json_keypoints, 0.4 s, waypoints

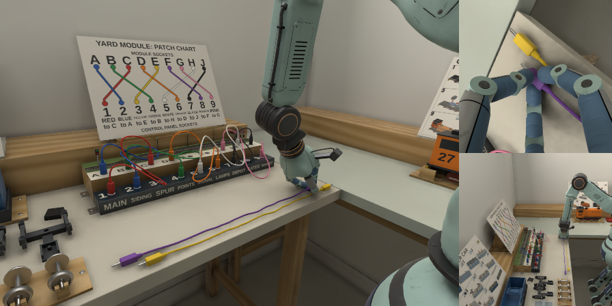R 358 -219 16, 2 -62 -78, -2 78 -62, 8, tips 0 -11 146, 12 4 146, -12 4 146. Base. Camera -39 349 326, 76 -56 -33, -58 -81 4
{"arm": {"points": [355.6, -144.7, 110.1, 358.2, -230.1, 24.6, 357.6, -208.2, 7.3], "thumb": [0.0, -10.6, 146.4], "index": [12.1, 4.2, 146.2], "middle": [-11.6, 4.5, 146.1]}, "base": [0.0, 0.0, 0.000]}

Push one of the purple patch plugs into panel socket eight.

{"arm": {"points": [357.6, -146.2, 130.7, 359.7, -227.7, 42.0, 359.5, -211.9, 29.8], "thumb": [0.0, -2.7, 141.9], "index": [-1.2, -1.0, 140.2], "middle": [0.3, -0.8, 140.1]}}
